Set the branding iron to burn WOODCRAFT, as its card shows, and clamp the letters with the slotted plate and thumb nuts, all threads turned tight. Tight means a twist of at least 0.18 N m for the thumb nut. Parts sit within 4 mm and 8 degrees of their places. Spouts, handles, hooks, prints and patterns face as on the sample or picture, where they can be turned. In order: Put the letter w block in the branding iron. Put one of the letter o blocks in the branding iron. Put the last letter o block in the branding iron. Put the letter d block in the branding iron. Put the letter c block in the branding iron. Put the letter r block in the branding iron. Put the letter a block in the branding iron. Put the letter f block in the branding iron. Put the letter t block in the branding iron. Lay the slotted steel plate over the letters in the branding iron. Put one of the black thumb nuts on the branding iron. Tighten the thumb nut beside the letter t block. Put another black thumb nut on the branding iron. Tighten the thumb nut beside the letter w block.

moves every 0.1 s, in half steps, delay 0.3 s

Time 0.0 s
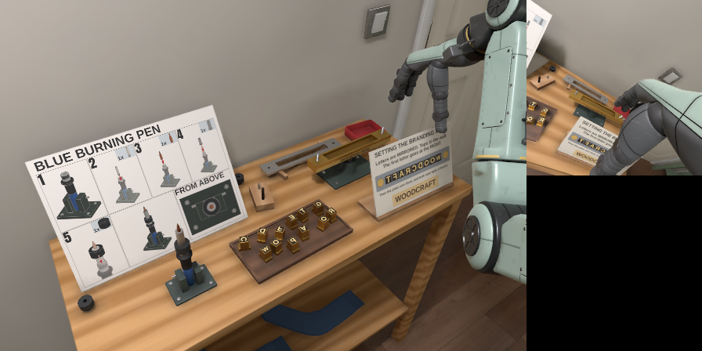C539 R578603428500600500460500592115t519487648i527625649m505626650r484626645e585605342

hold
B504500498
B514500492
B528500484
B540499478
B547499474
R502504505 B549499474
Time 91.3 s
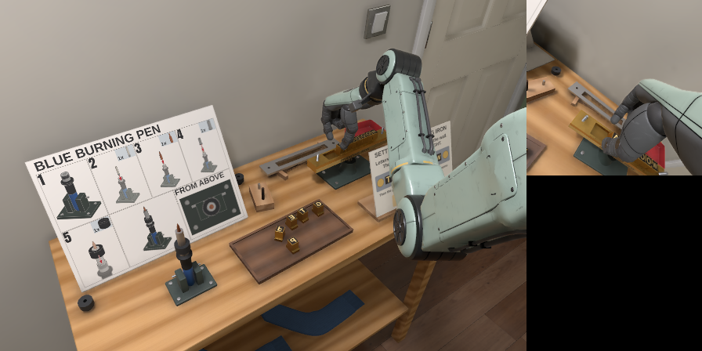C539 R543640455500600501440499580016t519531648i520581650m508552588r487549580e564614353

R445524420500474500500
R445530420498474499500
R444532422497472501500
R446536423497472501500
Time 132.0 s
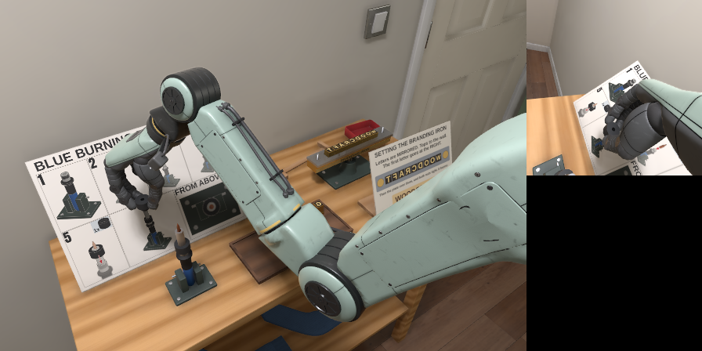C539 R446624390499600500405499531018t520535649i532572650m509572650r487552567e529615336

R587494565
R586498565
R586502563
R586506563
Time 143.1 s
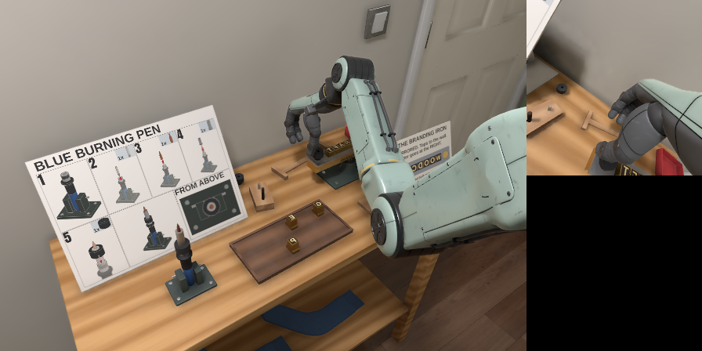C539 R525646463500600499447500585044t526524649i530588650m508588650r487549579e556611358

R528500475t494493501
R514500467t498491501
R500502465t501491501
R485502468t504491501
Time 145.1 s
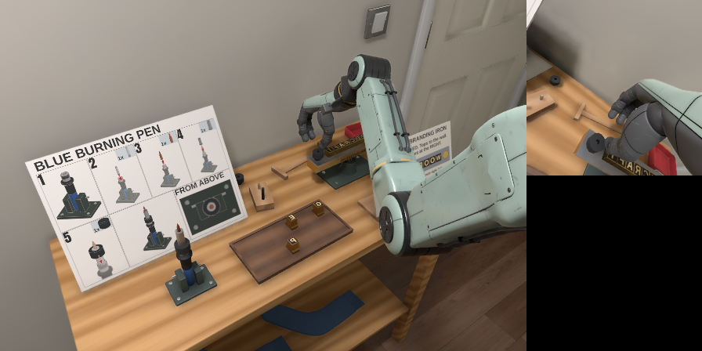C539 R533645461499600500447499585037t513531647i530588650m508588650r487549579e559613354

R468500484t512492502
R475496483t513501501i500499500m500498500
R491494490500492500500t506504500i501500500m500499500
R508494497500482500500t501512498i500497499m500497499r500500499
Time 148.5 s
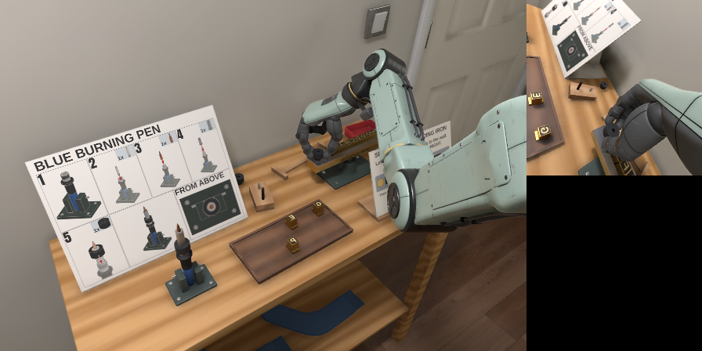C539 R533648454500600500406500535021t519533648i531572650m508575650r487549579e563607364

R499500502501544498500r500500497
R499500502502546501500t507528490i497486495m499485494r500500497
R501498503502546501500t510532488i497485494m499483492r500501497
R503498503500548500500t513536486i497485494m499481491r500501497
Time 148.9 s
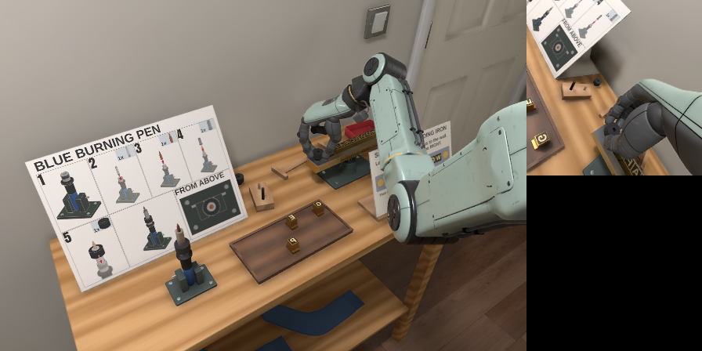C539 R533648454500600500416500555017t516537648i531571650m508575650r487549574e562612357

R503498503501548498500r500501497
R503498503501548498500t515535486r500501497
R503498503500548500500
R503498503500542500500r499501498
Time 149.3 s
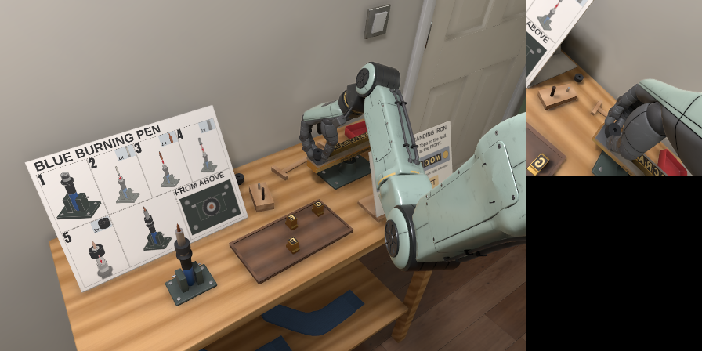C539 R533648453500600500441500581016t513537648i531569649m508575650r487550570e560616349

R504498502501534498500
R504498502501522498500t516535486i496485494m498480491
hold
Rt517535485
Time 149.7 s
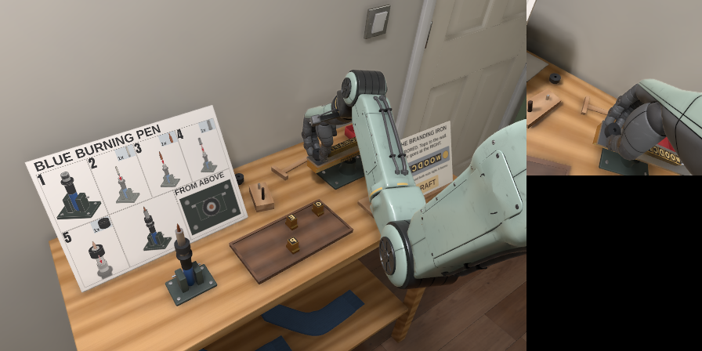C539 R533648454500600500469500595015t513538648i532569649m509576650r486551567e557618345

hold
Rt514527490i497488495m499485493
R504498502500498500500t505509498i499496498m500495498
R504498502500494500500t500499500i500500499m501500500
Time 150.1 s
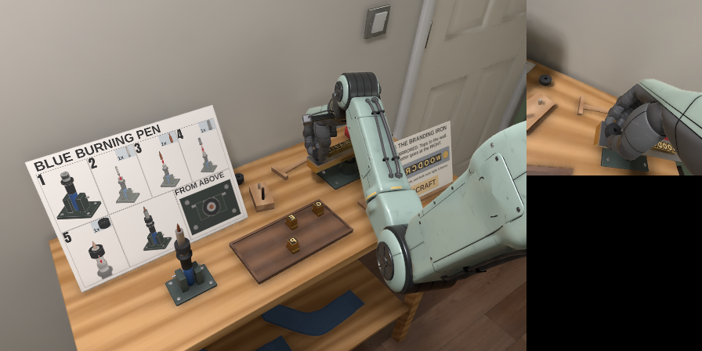C539 R533648454500600500475500597015t513538648i531569649m508575650r486551567e557618345

R504498502501492498500i500501500m500501500
R504498502501492498500t500499500
R504496502500492500500i499501500m499500500
R504496502498488499500t500498500i499503500m500502500
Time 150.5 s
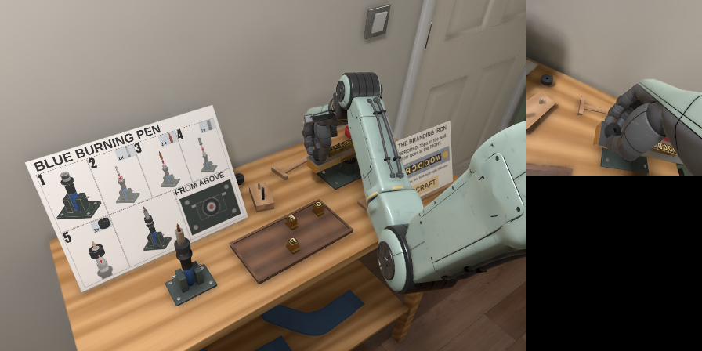C539 R533648454500600500472500596019t513536648i532571649m508577650r486551567e557618345

R504498502498474499500t502494500i500509500m500507500r500499504
R504498502500460500500t504492501i500514500m501509500r500499506
R502500501500446500500t505495501i499513500m500506500r501499506
R500500500500436500500i499504500m500501499r501499507
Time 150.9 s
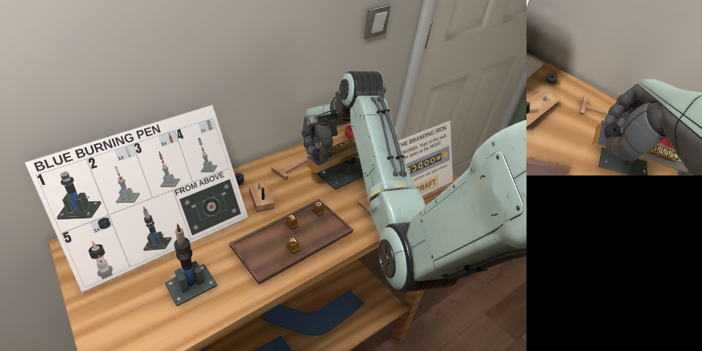C539 R533647454501600500463500593023t513534648i532574650m508579650r486551567e558617347

R499500502499434502500t502500500r500499506
R499500502499434502500m500498500r500499505
R500498500500442500500t501500500i500499500
R500498500500454500500t501502500
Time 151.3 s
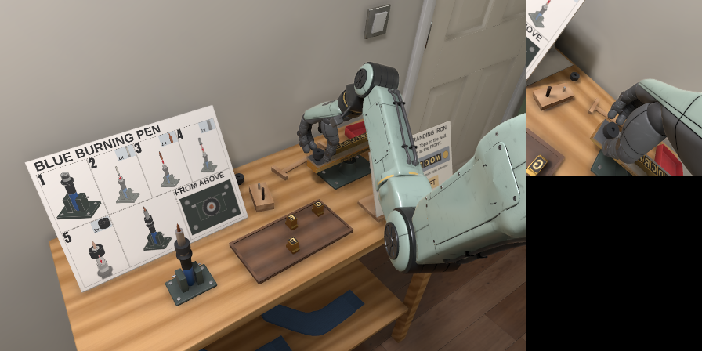C539 R534647454501600501428500569039t518528649i531586650m508585650r487549576e562613355

R500500500497472501500t501505500i500496500m500496500
R500502500m500495500
R501502498500500500500t500504500i500496500m500495500
Rt500504500i500496500m500495500
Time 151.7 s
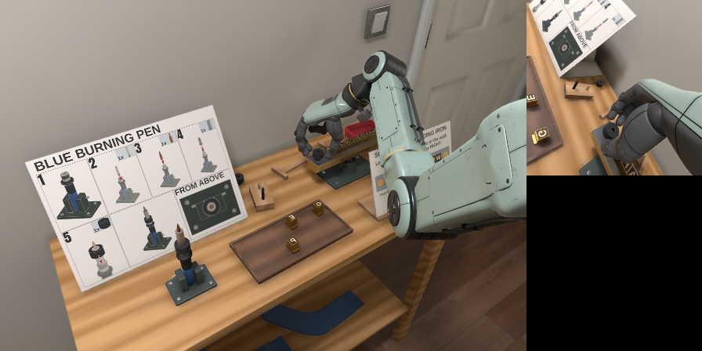C539 R533647454500600501407500535036t519529649i531584650m508584650r487549580e563607364

Rt500504500i500496500m500495500
Rt500501500i500496500m500495500
Rt500499500i500496500m500499500
R498500499500502500500i500496501
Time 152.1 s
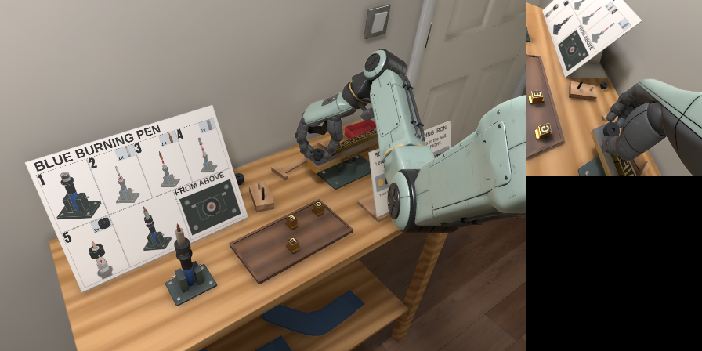C539 R533647454500600500406500534024t520534649i531579650m508577650r487549580e563607364

R500500500500514500500t500499500i500496500
R500500500500528500500t501507498i499498499m500496498
R500500500500538500500t502521494i498492497m500490496r500500497
R500500500500544500500t503530490i498487495m500486494r500500496
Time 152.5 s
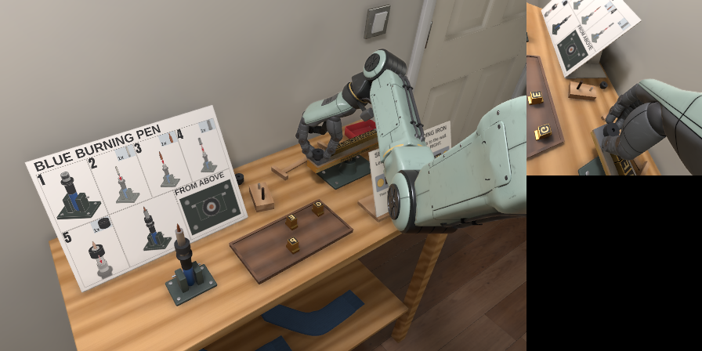C539 R533647454500600500408500538023t519533649i531574651m508576650r487549580e563608363

R500500500500546500500t505526492i498488496m499487495
R499498502500548500500t507529490i498487495m499485494r500500497
R501498503501548498500t510532488i497486495m499483493r500500497
R501500503501548498500t513536485i497486494m499481491r500500497
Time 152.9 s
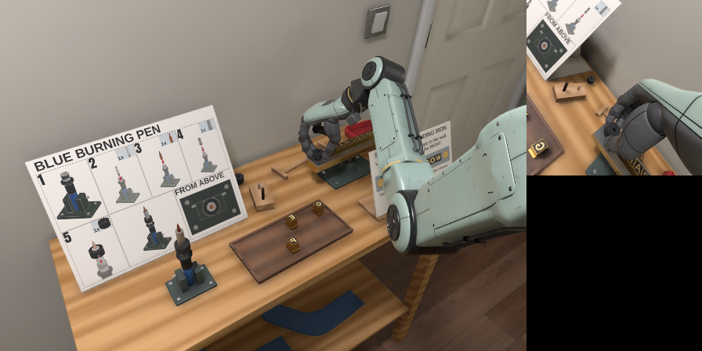C539 R533648454500600500424500565018t515536648i531573649m509575650r487549576e562613355

R501498503502548501500t514536486i497487495r500501497
R504498502502546501500t516536486m497479490r500501497
R505498504501542498500t518535486i498489496r500501497
R505498504499536497500
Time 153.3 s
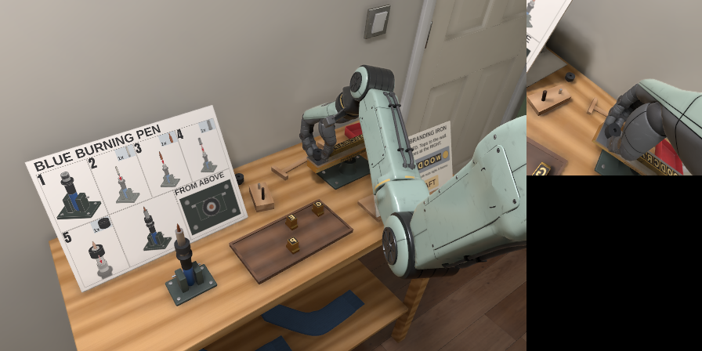C539 R533648453500600500452500588017t510537647i531569648m510576650r487549572e559617348

R506498502500522500500t520536486r500501498
hold
Rt522536485m498477489r500501498
hold
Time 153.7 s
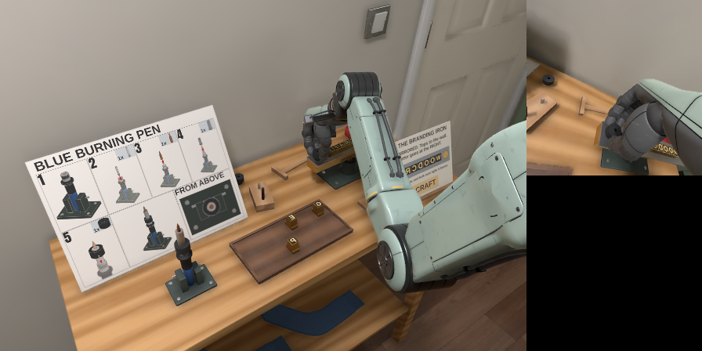C539 R532648454499600500474499597016t510537647i531568648m509577650r487550569e557618345

Rt516528491i498492497m498482492
Rt506510498i499497499m499494498r500500501
Rt500499500i500501500m500500501
Rm500501500
Rt501499500i500501500
Ri500501500m500500499
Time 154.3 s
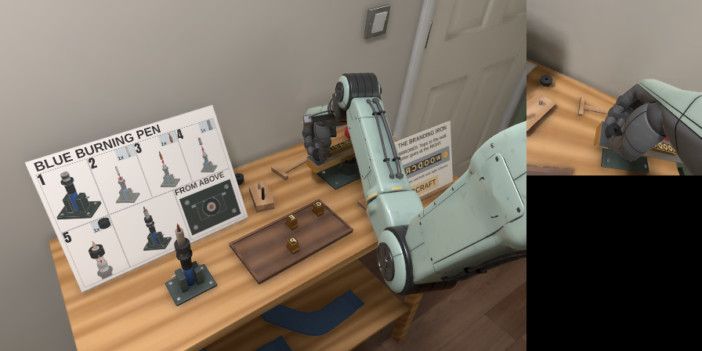C539 R533648454499600501475499597017t509537647i531569649m509578650r487551568e557618345

Rt501498500i500503500m500502500
Rt504494500i500509500m500506499r500499503
Rt507491501i500515500m500508499r500499506
Rt507492501i498516500m500507499r500499506
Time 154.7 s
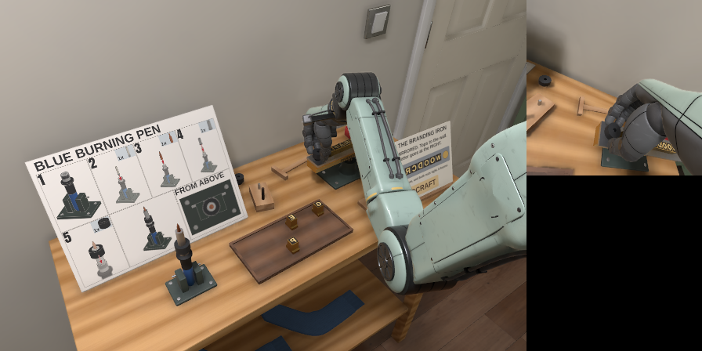C539 R533648454499600501476499597022t509535647i532572649m509580651r487551568e557618345

Rt505496501i499508501m499503500r500499506
Rt503499500i499501501m499500500r500499505
R498498499t502500500r500499504
R493482501
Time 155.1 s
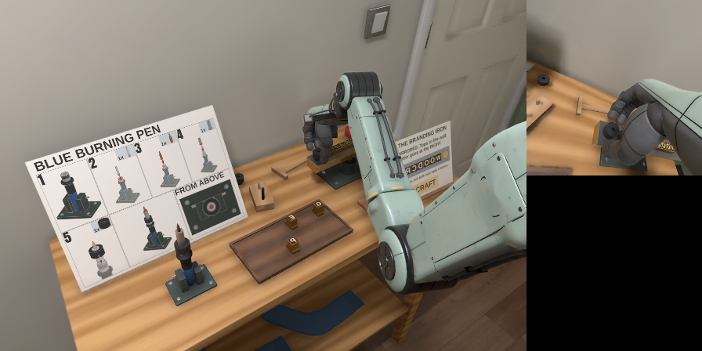C539 R534647454500600501476499597043t517526648i531589649m509588649r487549575e557618345

R481466503
R450464505498496499500
R422474506498494499500
R403492509501494498500
